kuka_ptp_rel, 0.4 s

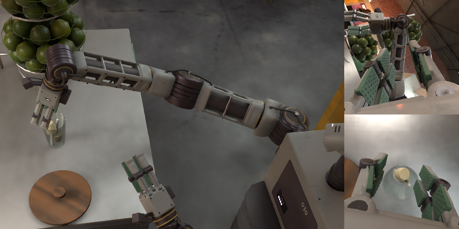R joints 98 27 -58 41 -120 102 -150, 793 -371 142, 28 -5 -96, -36 -93 -6, 60. L joints 58 31 -60 115 -51 -11 -150, 560 -123 213, 42 -79 45, -14 43 89, 36. Torso joints 492. Camera 683 498 1190, -20 -61 -77, -98 18 11

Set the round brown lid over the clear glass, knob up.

R: PTP_REL {A1 1.49, A2 -1.27, A3 -0.23, A4 -1.08, A5 0.03, A6 0.90, A7 0.30}
